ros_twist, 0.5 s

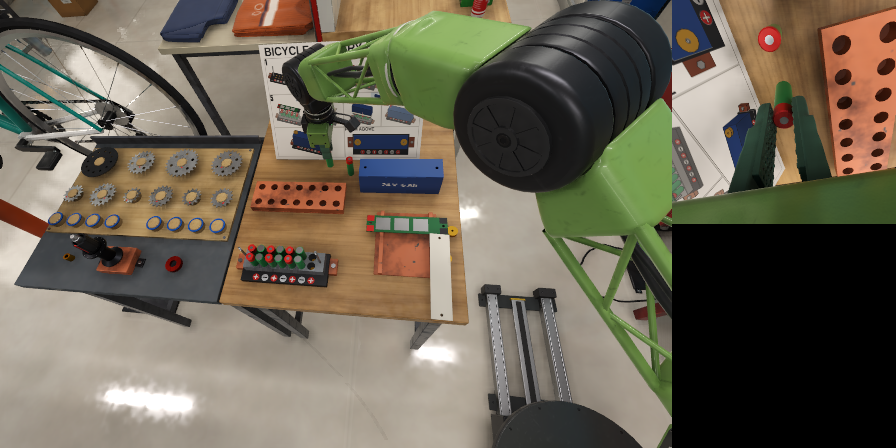R 1066 -92 79, 0 0 -100, -64 77 0, 17. Camera 595 225 727, 41 -25 -88, -69 -71 -12

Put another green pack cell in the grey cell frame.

twist: {linear: {x: -0.094, y: 0.121, z: 0.105}, angular: {x: 0.00, y: 0.00, z: 0.00}}
gripper: {position: 0.010}
